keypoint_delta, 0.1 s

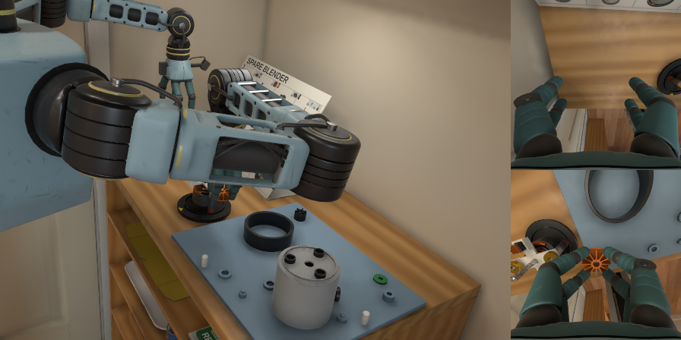R -21 464 843, 0 100 -1, 28 -1 -96, 17, tips 19 -16 131, 19 17 131, -19 17 131, -19 -16 131. L -170 417 1192, 0 100 0, 52 0 -85, 91, tips 18 53 131, 19 -54 131, -19 -53 131, -19 53 131. Base. Camera 577, 5 44 90, 99 -10 0

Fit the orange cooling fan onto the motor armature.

R479470554501499486499500516t500514495i500480491m500480491r500519492 L500500500502500496497500504i500500500m500500500r500500500 B500500500
